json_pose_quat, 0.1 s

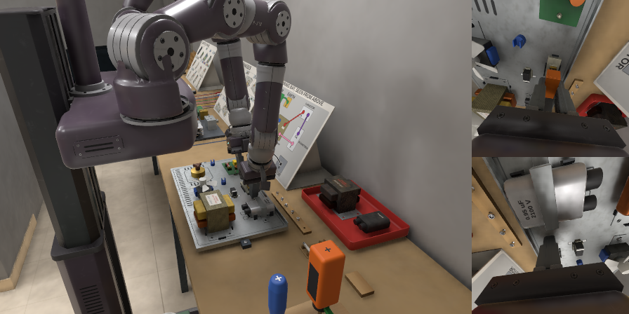R 326 28 16, 0 31 -95, -100 1 1, 0. L 326 79 51, -1 -34 -94, 100 -1 -1, 22. Base. Camera 15 -768 568, 28 85 -45, 95 -32 -3
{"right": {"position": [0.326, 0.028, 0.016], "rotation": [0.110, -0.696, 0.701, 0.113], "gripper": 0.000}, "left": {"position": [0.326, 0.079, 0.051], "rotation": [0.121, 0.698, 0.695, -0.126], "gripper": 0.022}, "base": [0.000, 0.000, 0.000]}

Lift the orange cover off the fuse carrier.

{"right": {"position": [0.325, 0.028, 0.011], "rotation": [0.107, -0.696, 0.701, 0.114]}, "left": {"position": [0.326, 0.079, 0.055], "rotation": [0.121, 0.698, 0.695, -0.127], "gripper": 0.000}}
